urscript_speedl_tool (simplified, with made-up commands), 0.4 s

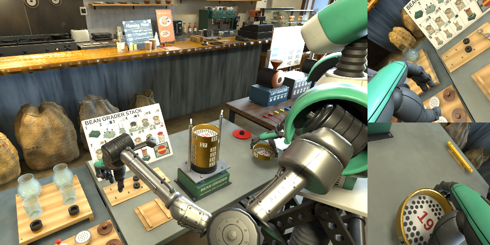R 435 711 1064, 4 100 -2, -79 4 61, 96, tips 15 -16 120, 21 114 118, 4 115 120, -13 112 119, -29 110 99. L -204 524 597, 0 100 -1, 57 0 -82, 37, tips 15 -21 125, 24 -73 126, 6 -73 125, -10 -40 66, -21 -39 59. Base. Camera 790, 1 45 89, 100 -1 0

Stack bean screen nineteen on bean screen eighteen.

right: speedl(in_tool([0.127, 0.158, -0.139, 0.00, 0.00, 0.08]), a=5)
right: rq_move(0)
right: set_thumb([0.000, 0.000, 0.000])
right: set_index([0.000, 0.000, 0.000])
right: set_middle([0.000, 0.000, 0.000])
right: set_ring([0.000, 0.000, 0.000])
right: set_little([0.000, 0.000, 0.000])
left: speedl(in_tool([0.000, 0.000, 0.000, 0.00, 0.00, 0.00]), a=5)
left: rq_move(158)
left: set_thumb([0.000, 0.000, 0.000])
left: set_index([0.000, 0.000, 0.000])
left: set_middle([0.000, 0.000, 0.000])
left: set_ring([0.000, 0.000, 0.000])
left: set_little([0.000, 0.000, 0.000])
set_base([0.000, 0.000, 0.000])
